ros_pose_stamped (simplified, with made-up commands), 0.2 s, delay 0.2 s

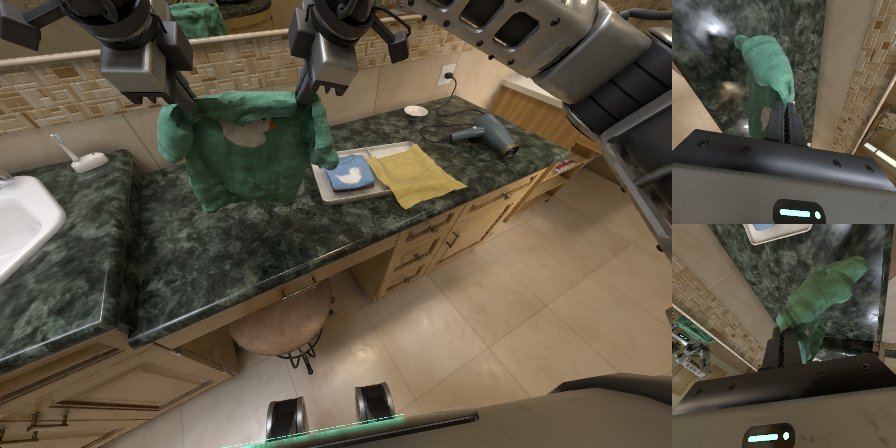R 529 -16 367, 51 36 -78, -83 -3 -55, 3. L 519 162 366, 54 3 -84, 84 -5 54, 4. Base. Head -8 50. Camera 119 -11 519, 63 -9 -77, -14 -99 0
right_pose: {position: {x: 0.5290, y: -0.0159, z: 0.3665}, orientation: {x: -0.714, y: 0.618, z: -0.079, w: 0.320}}
right_gripper: {position: 0.0031}
left_pose: {position: {x: 0.5188, y: 0.1619, z: 0.3665}, orientation: {x: 0.691, y: 0.665, z: 0.215, w: 0.186}}
left_gripper: {position: 0.0037}
base: {forward: 0.0000, left: 0.0000, turn_left: 0.000}
head: {pan: -0.139, tilt: 0.873}

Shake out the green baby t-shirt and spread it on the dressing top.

right_pose: {position: {x: 0.5289, y: -0.0164, z: 0.3932}, orientation: {x: -0.705, y: 0.615, z: -0.103, w: 0.338}}
right_gripper: {position: 0.0009}
left_pose: {position: {x: 0.5175, y: 0.1628, z: 0.3932}, orientation: {x: 0.682, y: 0.659, z: 0.240, w: 0.205}}
left_gripper: {position: 0.0000}
base: {forward: 0.0001, left: 0.0000, turn_left: 0.001}
head: {pan: -0.140, tilt: 0.875}
